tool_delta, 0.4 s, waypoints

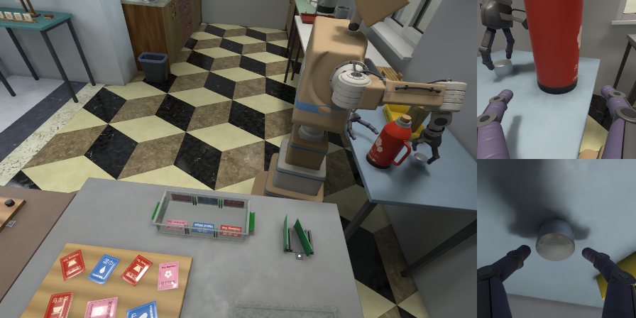R 897 723 801, 30 95 7, -24 0 97, 72, tips 0 -44 146, 0 44 147. L 664 712 918, 35 18 -92, -93 0 -36, 124, tips 0 71 146, 0 -70 147. Base. Camera 1552, 4 71 71, 100 -6 0

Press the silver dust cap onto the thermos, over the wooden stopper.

R506498520500499500488t500505500i500494500 L500500500500500500501t500500500i500500500 B500500500
